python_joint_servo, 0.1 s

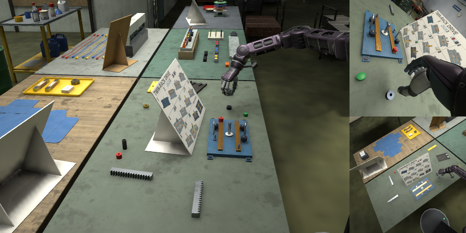R joints 71 81 -93 62 136 -51 -72, 441 -514 106, 1 0 -100, 85 53 1, 40, tips 12 14 105, 20 66 106, 6 66 105, -8 34 55, -18 32 50. Torso joints 769. Base. Camera 877 906 739, -10 -88 -46, -99 12 -2
arm.servo_j([1.235, 1.405, -1.618, 1.074, 2.371, -0.894, -1.261])
arm.gripper.move(0.040)
arm.move_thumb(0.012, 0.014, 0.105)
arm.move_index(0.020, 0.066, 0.106)
arm.move_middle(0.006, 0.066, 0.105)
arm.move_ring(-0.008, 0.034, 0.055)
arm.move_little(-0.018, 0.032, 0.050)
torso.move(0.769)
base.move(0.000, 0.000, 0.000)

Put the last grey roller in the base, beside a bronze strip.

arm.servo_j([1.115, 1.356, -1.606, 0.921, 2.512, -0.891, -1.409])
arm.move_thumb(0.013, 0.013, 0.105)
arm.move_middle(0.006, 0.066, 0.106)
